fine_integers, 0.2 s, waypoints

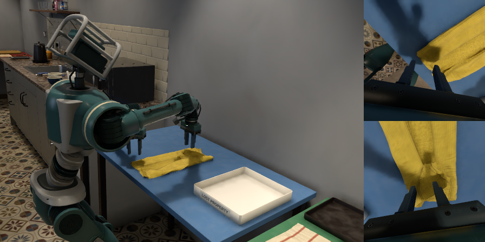R 575 -33 889, 0 0 -100, -1 100 0, 39. L 302 53 876, 1 -8 -100, 67 -74 7, 42. Base. Camera -413 -1198 1507, 59 74 -31, 79 -61 5
57492,-3346,88915,-102,31388,75,3883,30198,5282,87581,28611,10898,-367,4185,0,0,0

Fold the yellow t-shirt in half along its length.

57572,-4646,89015,-100,31395,61,3883,30053,5604,87584,28304,12966,-240,4485,2,0,0
